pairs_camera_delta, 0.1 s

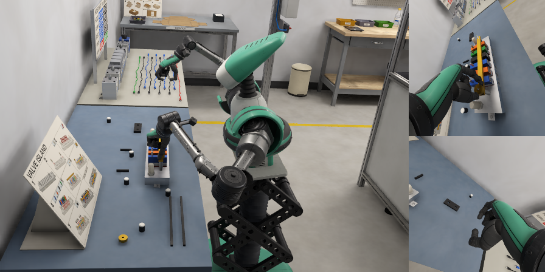R -187 -270 2068, -7 90 42, -99 -2 -11, 16, tips 17 25 106, 17 68 108, 7 44 74, -10 40 66, -21 39 59. L -168 71 1635, -7 89 44, 42 43 -80, 3, tips 2 -34 125, 28 -60 125, 7 -45 70, -10 -42 62, -21 -41 56. Base. Camera 897, 7 -90 -44

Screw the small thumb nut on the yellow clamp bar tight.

R: position x=-1 y=+0 z=+0 grip=+1 thumb thumb_x=+0 thumb_y=+0 thumb_z=+0 middle middle_x=+0 middle_y=+0 middle_z=+0 ring ring_x=+0 ring_y=+0 ring_z=-1 little little_x=+0 little_y=+0 little_z=+0 | L: position x=-1 y=+0 z=+1 rotation rx=+0.0 ry=+0.1 rz=+0.0 grip=+3 thumb thumb_x=-4 thumb_y=+2 thumb_z=+0 index index_x=+5 index_y=-3 index_z=+0 middle middle_x=+0 middle_y=+0 middle_z=+0 little little_x=+0 little_y=+0 little_z=+0 | base forward=+0 left=+0 turn_left=+0.0
